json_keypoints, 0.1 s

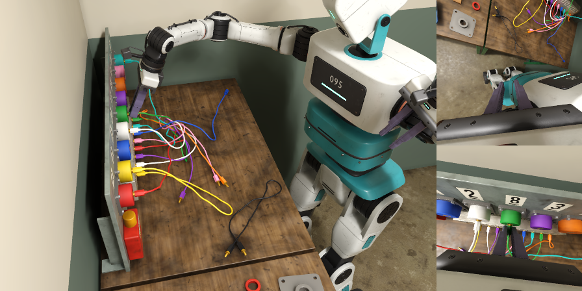R 626 -368 212, 40 -13 -91, -30 -95 0, 12. L 164 221 339, 3 -41 -91, 4 -91 41, 28. Base. Camera 896 659 953, -37 -66 -65, -87 49 0
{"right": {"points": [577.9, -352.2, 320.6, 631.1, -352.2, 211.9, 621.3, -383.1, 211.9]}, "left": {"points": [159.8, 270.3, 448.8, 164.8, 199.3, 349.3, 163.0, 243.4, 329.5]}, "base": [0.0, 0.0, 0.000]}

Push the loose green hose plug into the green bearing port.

{"right": {"points": [577.0, -351.3, 315.0, 633.9, -343.6, 206.9, 619.4, -389.8, 206.8]}, "left": {"points": [160.2, 270.1, 448.8, 165.2, 199.0, 349.3, 163.4, 243.4, 329.4]}, "base": [-0.1, 0.0, 0.000]}
